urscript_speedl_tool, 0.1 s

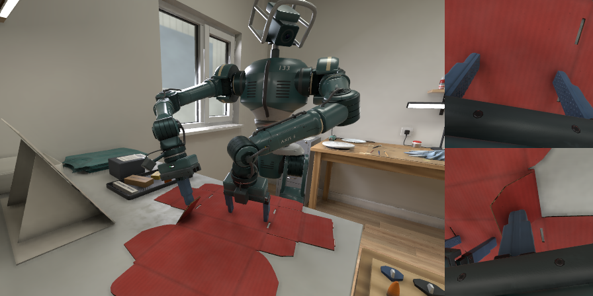R -89 272 535, 31 94 -15, -85 34 41, 0. L 79 310 542, 14 94 30, 91 0 -42, 96. Base. Camera 1127, 0 22 98, 100 -2 0

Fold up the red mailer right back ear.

speedl(in_tool([-0.001, -0.048, 0.092, 0.00, 0.00, 0.00]), a=5) # right
rq_move(255) # right
speedl(in_tool([0.000, 0.000, 0.000, 0.00, 0.00, 0.00]), a=5) # left
rq_move(33) # left
set_base([0.000, 0.000, 0.00])
